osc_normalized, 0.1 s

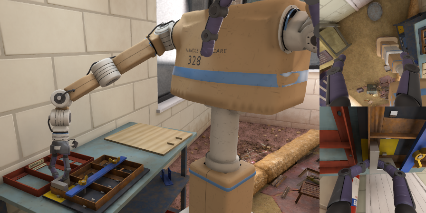R 481 -400 897, 19 18 -96, -39 92 9, 11, tips 0 -13 145, 0 15 146. L 425 330 1388, 0 0 -100, 0 -100 0, 126, tips 0 75 146, 0 -74 147. Base. Camera 703 485 1391, -61 -75 -25, -77 64 -1

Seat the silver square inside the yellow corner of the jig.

[-0.001, 0.001, 0.004, 0.000, 0.000, 0.000, 0.87, 0.000, -0.051, 0.022, 0.000, 0.088, 0.041, 0.000, 0.000, 0.000, 0.000, 0.000, 0.000, -1.00, 0.000, 0.000, 0.000, 0.000, 0.000, 0.000, 0.000, 0.000, 0.000]
